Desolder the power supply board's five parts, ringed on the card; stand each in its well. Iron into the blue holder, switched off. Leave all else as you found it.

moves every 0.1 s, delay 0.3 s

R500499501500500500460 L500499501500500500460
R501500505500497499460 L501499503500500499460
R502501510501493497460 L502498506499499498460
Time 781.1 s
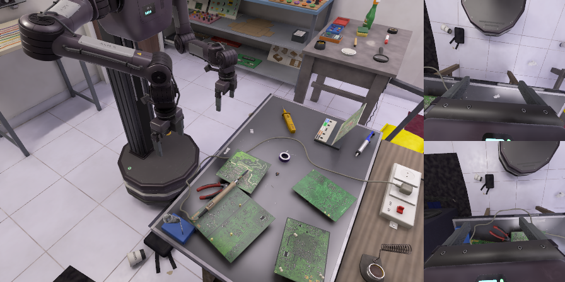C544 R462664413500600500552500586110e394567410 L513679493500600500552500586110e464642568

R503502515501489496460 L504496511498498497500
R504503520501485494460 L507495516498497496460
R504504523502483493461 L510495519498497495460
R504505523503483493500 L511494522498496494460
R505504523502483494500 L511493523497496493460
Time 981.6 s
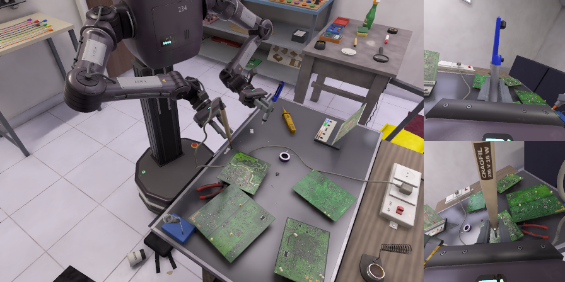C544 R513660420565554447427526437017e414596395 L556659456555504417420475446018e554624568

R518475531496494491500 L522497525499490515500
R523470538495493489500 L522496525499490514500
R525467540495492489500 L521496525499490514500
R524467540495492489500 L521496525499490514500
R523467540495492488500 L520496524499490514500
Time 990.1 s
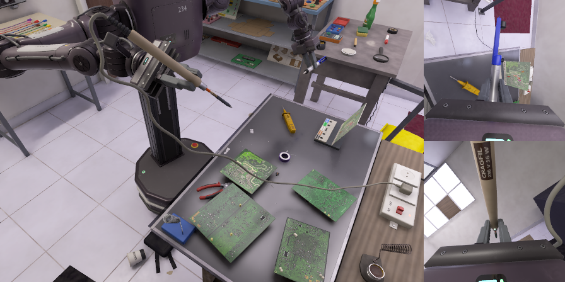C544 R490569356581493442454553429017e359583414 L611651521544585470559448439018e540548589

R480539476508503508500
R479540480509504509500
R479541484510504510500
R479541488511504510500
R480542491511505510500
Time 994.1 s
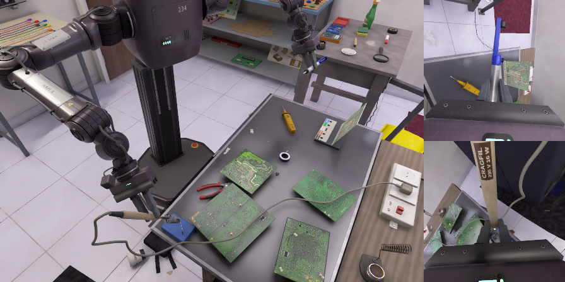C544 R460662340544576452410540482017e365588409 L611651521544585470559448439018e540548589

R503511507
R502508506
R501506504
R501504503
R500502502
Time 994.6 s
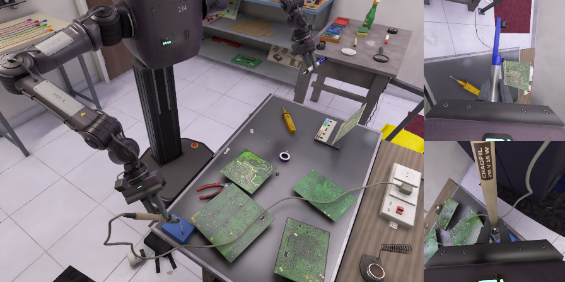C544 R463671345544576452410540482017e367591408 L611651521544585470559448439018e540548589

hold
hold
hold
R500501501
R501503502
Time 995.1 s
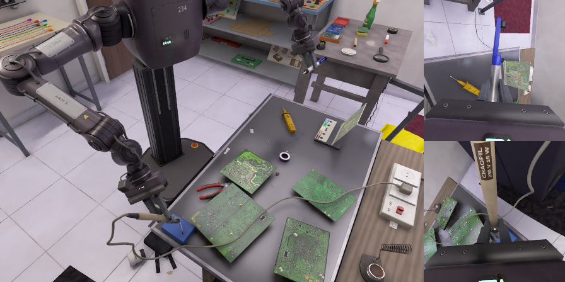C544 R464674346544576452410540482017e368592407 L611651521544585470559448439018e540548589

R501503503
R500502503
hold
hold
R500499501
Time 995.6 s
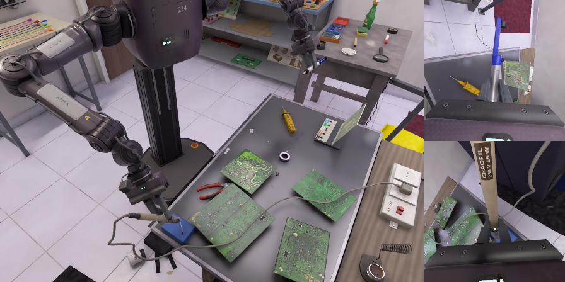C544 R464675347544576452410540482017e369592407 L611651521544585470559448439018e540548589

hold
hold
hold
Re502497498
hold
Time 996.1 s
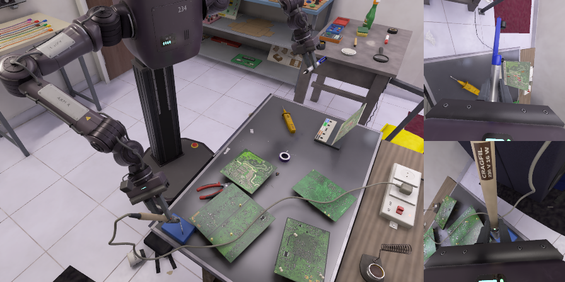C544 R464676347544576452410540482017e369592407 L611651521544585470559448439018e540548589

hold
hold
R500499501500500499519
hold
hold
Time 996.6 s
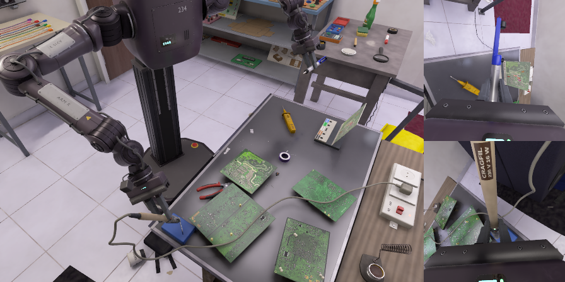C544 R464675347544576452410540482017e369592407 L611651521544585470559448439018e540548589

hold
R498498501
R493491506
R489483511
R487478514
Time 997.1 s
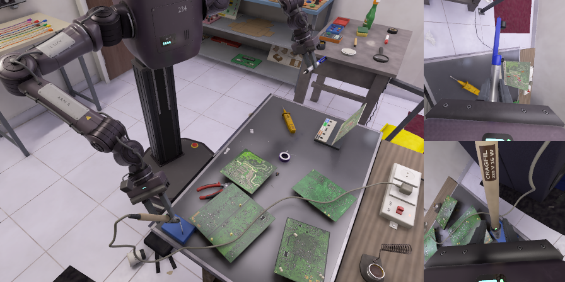C544 R465675347544575452411541482036e369592407 L611651521544585470559448439018e540548589

R487478514
R490483511
R494489507
hold
R499499501
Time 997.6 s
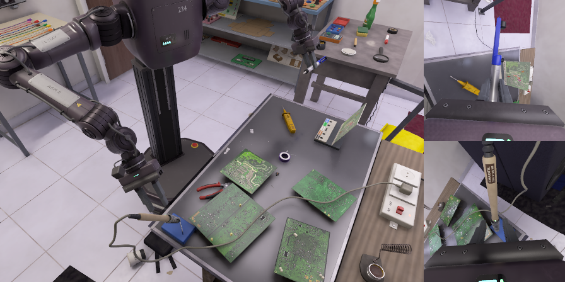C544 R459667353544575451411541482036e361588412 L611651521544585470559448439018e540548589

hold
hold
R506503510501502498488
R514508520502504496500
R521512529503505493500
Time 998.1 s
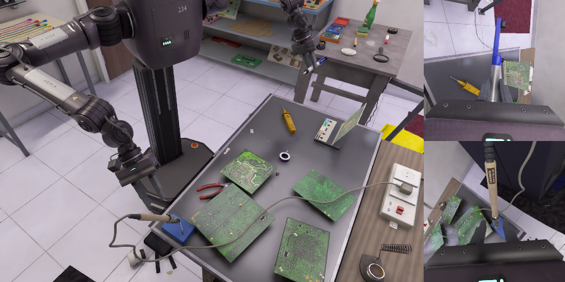C544 R458664354544575452411541482036e359587414 L611651521544585470559448439018e540548589

R526515535503506491500
R529515539503506491500
R529515540504507491500
R528516539504507490500e519512487
R528516539504506490500
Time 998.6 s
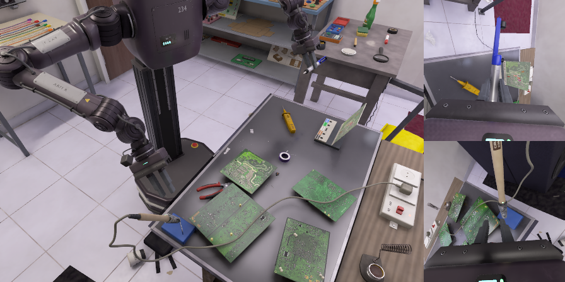C544 R467669366548573451414550490024e362590411 L611651521544585470559448439018e540548589

R529515538504506490500
R528516539504507491500
R528516538503507491500
R528516538503506490500
R528516539504506490500e542529496
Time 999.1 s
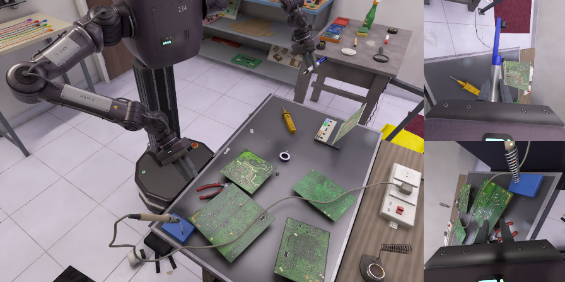C544 R484678388554568451424565506024e374599405 L611651521544585470559448439018e540548589

R528515538504507490500
R528515538503507490500
R528515538503507490500
R528514538504507490500
R526514536504506491500
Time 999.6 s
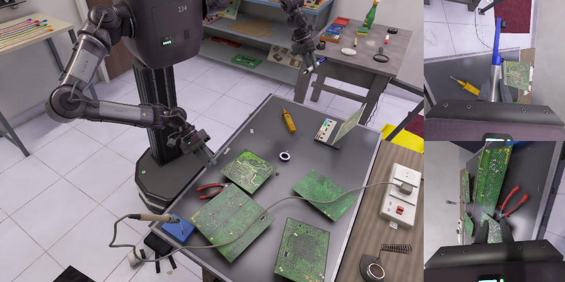C544 R500688410559561448439576520024e396615403 L611651521544585470559448439018e540548589

R522512531503505492500e542520521
R517509525502505493500
R512506517501503495500
R506504511501502498500
R502501505501501499500
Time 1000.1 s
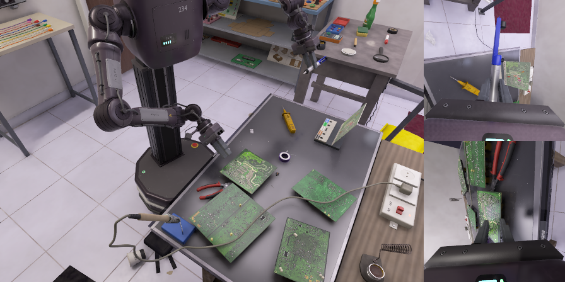C544 R515696430563555445455584532024e423630412 L611651521544585470559448439018e540548589

hold
hold
hold
hold
hold
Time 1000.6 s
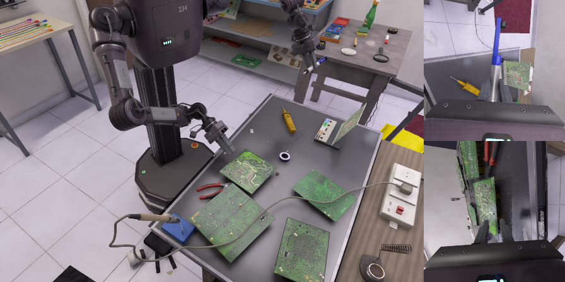C544 R519698435563553443461585535024e429634417 L611651521544585470559448439018e540548589

R498500500
hold
hold
R499499500
hold
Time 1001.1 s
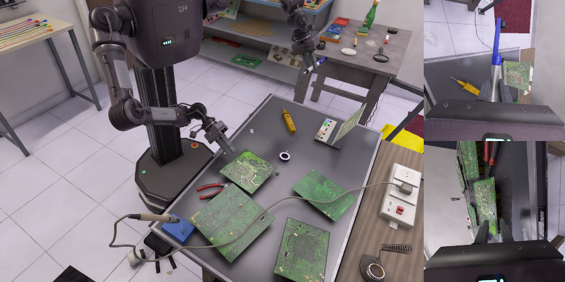C544 R519698435563553443461585535024e429634417 L611651521544585470559448439018e540548589

R501501498
R506505494
R509508490
R510509489
R509508491
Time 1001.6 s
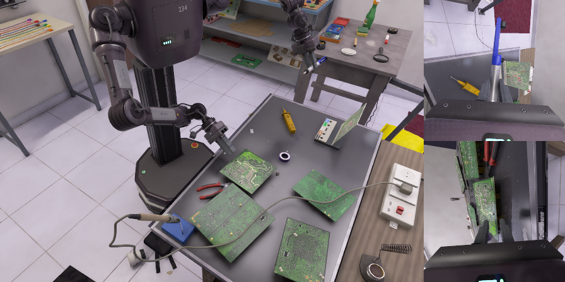C544 R519699434563553443461585535024e429634417 L611651521544585470559448439018e540548589

R506506494
R504499496499499499500
R503491497497500496500
R502486497495500494500
R502484497494500493500
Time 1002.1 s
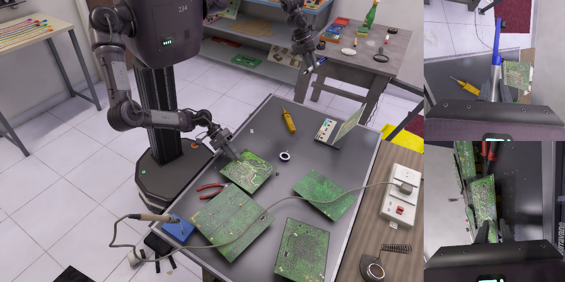C544 R524703430563553443461585535024e427636418 L611651521544585470559448439018e540548589

R502484498494500493500e516495501
R502485498493500493500e514498504
R501487498494500494500e506504507
R500490499496500495500e501506507
R499494500e500505505
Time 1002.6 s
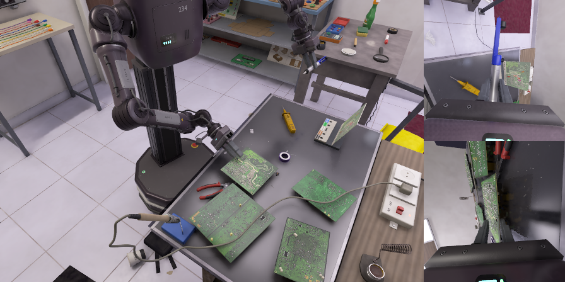C544 R526697428568541439470591527024e432634418 L611651521544585470559448439018e540548589

R499497500499500499500
hold
R499499500
R499499500500500500476
hold
